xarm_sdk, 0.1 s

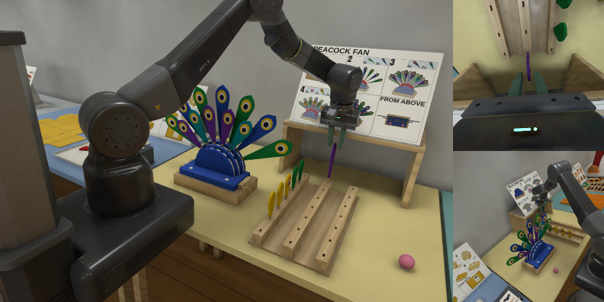R 672 -333 192, 17 1 -98, 0 100 1, 24. Base. Camera -319 -504 557, 79 47 -40, 53 -85 3
arm.set_servo_cartesian([672.1, -333.2, 191.6, 179.6, 10.0, -180.0])
arm.set_gripper_position(182)
base.move(0.0, 0.0, 0.0)

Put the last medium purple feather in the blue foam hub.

arm.set_servo_cartesian([671.7, -332.1, 186.0, 179.9, 9.9, -179.9])
base.move(0.0, 0.1, 0.0)
